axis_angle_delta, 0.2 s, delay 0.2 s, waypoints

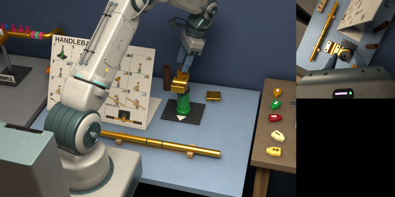R 602 -135 1004, -17 29 -94, 86 51 0, 54. Base. Camera -603 -460 1860, 73 28 -63, 31 -95 -6

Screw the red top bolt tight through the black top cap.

position: 0.0 0.0 0.6; rotation: -0.29 0.09 -0.95 0.9
base: 0.0 0.0 0.0
